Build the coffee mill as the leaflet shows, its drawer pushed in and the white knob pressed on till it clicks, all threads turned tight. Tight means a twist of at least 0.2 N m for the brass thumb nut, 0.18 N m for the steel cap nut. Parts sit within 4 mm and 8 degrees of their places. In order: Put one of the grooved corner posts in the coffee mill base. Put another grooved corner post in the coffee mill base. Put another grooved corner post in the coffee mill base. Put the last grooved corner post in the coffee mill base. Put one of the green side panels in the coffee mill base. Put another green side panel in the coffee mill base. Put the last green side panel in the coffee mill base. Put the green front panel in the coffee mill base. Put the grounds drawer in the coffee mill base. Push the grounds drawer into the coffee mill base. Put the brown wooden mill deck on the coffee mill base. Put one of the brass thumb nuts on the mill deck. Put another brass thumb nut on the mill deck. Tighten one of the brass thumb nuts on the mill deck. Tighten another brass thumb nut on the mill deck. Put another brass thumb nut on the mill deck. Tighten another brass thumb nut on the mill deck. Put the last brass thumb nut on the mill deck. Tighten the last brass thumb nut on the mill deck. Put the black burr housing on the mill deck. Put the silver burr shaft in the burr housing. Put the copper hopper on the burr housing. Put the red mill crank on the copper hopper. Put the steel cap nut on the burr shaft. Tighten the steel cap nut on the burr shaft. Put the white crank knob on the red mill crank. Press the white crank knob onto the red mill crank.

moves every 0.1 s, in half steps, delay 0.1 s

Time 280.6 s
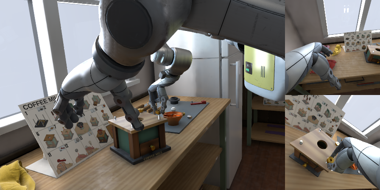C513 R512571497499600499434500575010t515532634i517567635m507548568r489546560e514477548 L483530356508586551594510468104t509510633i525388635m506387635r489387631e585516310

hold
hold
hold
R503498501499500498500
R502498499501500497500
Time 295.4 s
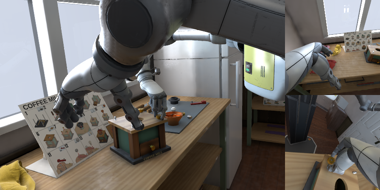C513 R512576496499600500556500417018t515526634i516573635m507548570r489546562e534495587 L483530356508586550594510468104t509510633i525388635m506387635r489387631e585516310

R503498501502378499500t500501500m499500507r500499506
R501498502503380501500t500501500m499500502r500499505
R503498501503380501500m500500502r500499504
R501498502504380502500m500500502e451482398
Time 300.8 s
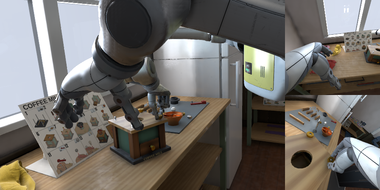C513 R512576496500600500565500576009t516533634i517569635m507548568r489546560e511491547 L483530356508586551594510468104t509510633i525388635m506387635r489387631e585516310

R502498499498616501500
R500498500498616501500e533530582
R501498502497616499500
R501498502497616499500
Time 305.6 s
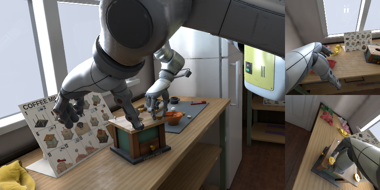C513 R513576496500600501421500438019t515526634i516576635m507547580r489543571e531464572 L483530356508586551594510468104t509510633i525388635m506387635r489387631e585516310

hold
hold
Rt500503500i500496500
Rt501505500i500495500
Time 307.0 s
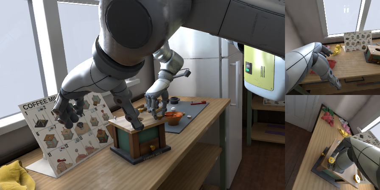C513 R512576496500600500422500438010t515532634i517568635m507547577r489543568e531464573 L483530356508586551594510468104t509510633i525388635m506387635r489387631e585516310

R501500502500566500500t501513496m500500497r500500497
R501500502500584500500t501513496m500500497r500501497e453548455
R503500501501598502500t501513496m500500497r500501497
R503500501501610502500t501513496m500500497r500501497e436550408
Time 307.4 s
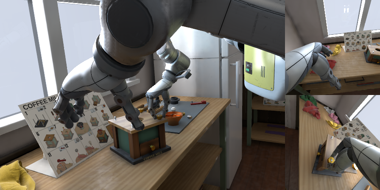C513 R512576496501600499403501477010t515532634i517567635m507548573r489544564e525471569 L483530356508586550594510468104t509510633i525388635m506387635r489387631e585516310

R503498501501616502500t500513496m500500497r500501498
R503498501503618501500t500513496m500500497
R503498501502618499500t500513496m500501498r500502499e467546433
R504498499502618499500t500513497e477522436
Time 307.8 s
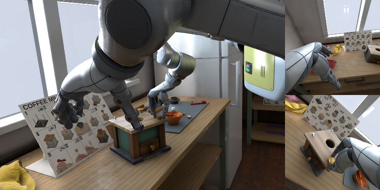C513 R512576496500600499418500557010t515532634i517568635m507548569r489545561e514483553 L483530356508586551594510468104t509510633i525388635m506387635r489387631e585516310

R504498499503618501500t500513497e484500443
R503498501501618502500t500513497i502487496e491508472
R503498501500618500500t500512497
R503498501499618498500t500512497
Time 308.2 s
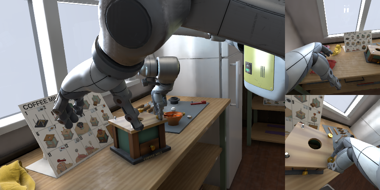C513 R512577496499600500491500600010t516533634i516569635m507549568r489547560e511486543 L483530356508586551594510468104t509510633i525388635m506387635r489387631e585516310

R503498501499616498500t500511497
R503498501498616501500t500511497i502485496e511530545
R503498501498616501500t500512497
R502498499500618500500t500512497
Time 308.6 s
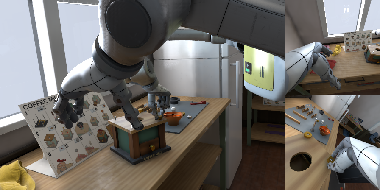C513 R512577496500600500571500571010t516533634i516569635m507549568r489547560e512494550 L483530356508586550594510468104t509510633i525388635m506387635r489387631e586516310

R503498501500616500500t500512497e532536580
R501498502498616501500t500512497i502486496
R501500502498616501500t500512496
R503498501498616501500t500512496
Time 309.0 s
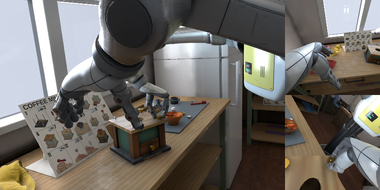C513 R512577496500600501600500490010t516532634i517568635m507549568r489547560e519500567 L483530356508586551594510468104t509510633i525388635m506387635r489387631e586516310

R501498502497590499500t500512496
R501498502497544499500t500513497
Rt500514497
R500498500498500501500t500513497
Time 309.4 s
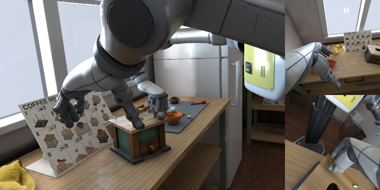C513 R513576496501600500575500434010t515532634i517568635m507549568r489547560e528500581 L483530356508586551594510468104t509510633i525388635m506387635r489387631e586516310

Rt500513496
R501498502498502501500t501524491i504476490m499500501r500499501
R501500502500506500500t504539482i507463480
R501500502501514502500t505543478i509458476
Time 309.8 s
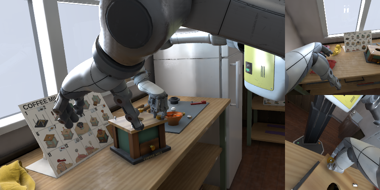C513 R512576496500600500574500433010t516532634i517568635m507549568r489547560e529501582 L483530356508586551594510468104t509510633i525388635m506387635r489387631e585516310

R501500502501524502500t505544478i509458476
R502498503500536500500t505544478i508458476m500500499r500501499
R503498501498546501500t505543478
R503500501498552501500t505543478
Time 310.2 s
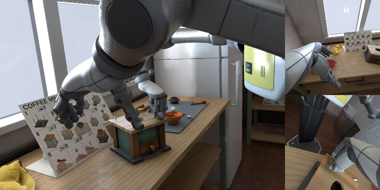C513 R512577496500600500561500421008t516533634i517567635m507549568r489546561e531500585 L483530356508586551594510468104t509510633i525388635m506387635r489387631e585516310

R504500502500554500500t505544478
R503500501500554500500t505544478e523476521
R503500501500556500500t505543478
R503498501498544501500t505544477
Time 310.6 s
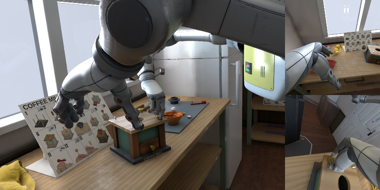C513 R512577496500600500526500403008t516533634i518567635m507549568r489547560e537496591 L483530356508586551594510468104t509510633i525388635m506387635r489387631e585516310

Rt505544477
Rt505544477
Rt505544477
Rt505544477
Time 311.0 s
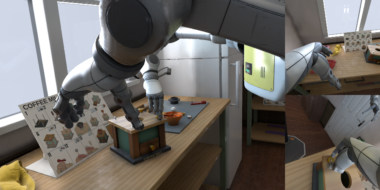C513 R512577496500600499507499400008t516533634i518567635m507549568r489547560e540493593 L483530356508586551594510468104t509510633i525388635m506387635r489387631e585517310

R503500501500504500500t505544477
R503500501500510500500t505544477
R503500501500522500500t505544477
R503500501500536500500t505544477
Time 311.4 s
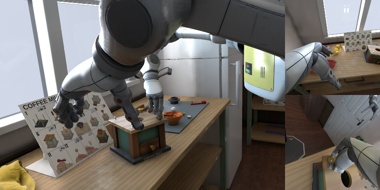C513 R512577496500600499502499400009t516533634i518567635m507549568r489547560e540492593 L483530356508586551594510468104t509510633i525388635m506387635r489387631e585517310

R503498501500536500500t505544477
Rt505544477
Rt505544477
Rt505544477
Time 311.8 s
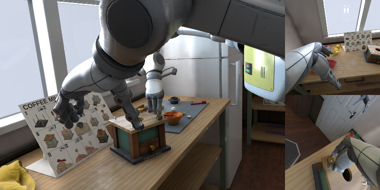C513 R512576496500600499484499401009t516533634i518567635m507549568r489547560e541487593 L483530356508586551594510468104t509510633i525388635m506387635r489387631e585517310

Rt505544477
R504500499501504502500t506544477
R504500499501508502500t506544477
R503498501500514500500t506544477
R503500501500524500500t506545477
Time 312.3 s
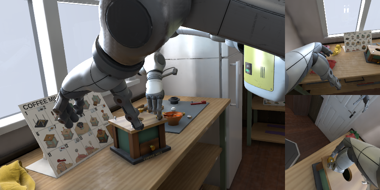C513 R512577496500600500483500402009t516533634i518567635m507549568r489547560e540486592 L483530356508586551594510468104t509510633i525388635m506387635r489387631e585517310

R503500501500524500500t506544477
Rt506545477
Rt506545477
Rt506545477i507459477
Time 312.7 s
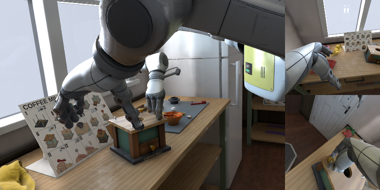C513 R512577496500600499471499404009t516532634i518567635m507549568r489547560e540481590 L483530356508586551594510468104t509510633i525388635m506387635r489387631e585517310

Rt506545477
Rt503525491i503477491
Rt500500501i500499500
Rt500499500i499501500
Ri499501500
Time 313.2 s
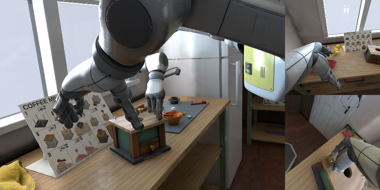C513 R512576496500600499471499404010t515531634i520567635m507549568r489547560e540481590 L483530356508586551594510468104t509510633i525388635m506387635r489387631e585517310

Rt500501499i499501500
Rt500501499
Rt500497499i500505500m500500501r500500501
Rt499494500i499509500m500499506r500498505
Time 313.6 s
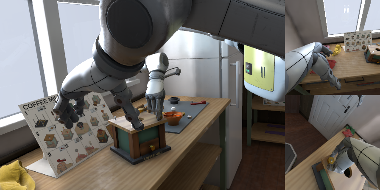C513 R512577496500600500470500405014t515529634i518569636m507549568r489547560e539480590 L483530356508586551594510468104t509510633i525388635m506387635r489387631e585517310

Rt499495500m500498508r500497507
Rt500499500i498503500m500498508r500497507
Rt500501500i499499500m500500506r500499506
Rm500501504
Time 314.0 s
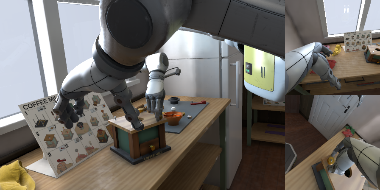C513 R512577496500600500470500405021t514524634i517577636m507546577r489543568e539480590 L483530356508586551594510468104t509510633i525388635m506387635r489387631e585517310

R503498501m500501502
Rm500500501r500500501
R503484501500498500500m500500501
R502460503500492500500
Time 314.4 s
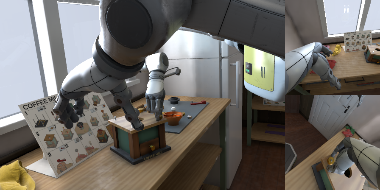C513 R512576496500600500470500405020t514525634i517576636m507547579r489544571e539480590 L483530356508586551594510468104t509510633i525388635m506387635r489387631e585517310

R499452506500478500500
R498462508500458500500
R496478512500446500500
R495492511499440498500
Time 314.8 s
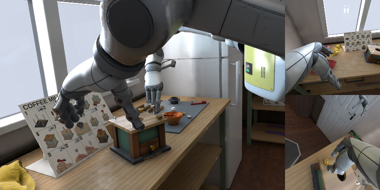C513 R512568497500600500492500400020t514525634i517576636m507547580r489543571e543483594 L483530356508586551594510468104t509510633i525388635m506387635r489387631e585517310

R494498509499440498500
R495500511500440500500
R495500511500440500500
R495500511500440500500
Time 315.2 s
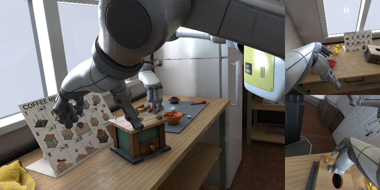C513 R510568499500600500536500407020t514525634i517576636m507547580r489543571e540491592 L483530356508586551594510468104t509510633i525388635m506387635r489387631e585517310

R493500512500440500500
R494500513500440500500
R495500511501440502500
R495500511501440502500e461500456
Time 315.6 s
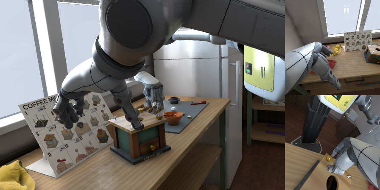C513 R509568502500600499573499432020t514525634i517576636m507547580r489543571e533495586 L483530356508586551594510468104t509510633i525388635m506387635r489387631e585517310

R495500511503440501500e462498453
R494500513503440501500e464500454
R494502513503440501500e468502456
R493500512501440502500e470496455
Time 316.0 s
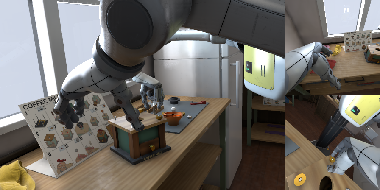C513 R507568504500600499595499470020t514525634i517576636m507547580r489543571e526495578 L483530356508586551594510468104t509510633i525388635m506387635r489387631e586516310

R495502511501440502500e472494454
R493500512503440501500
R494500513504440502500
R494500513502440503500
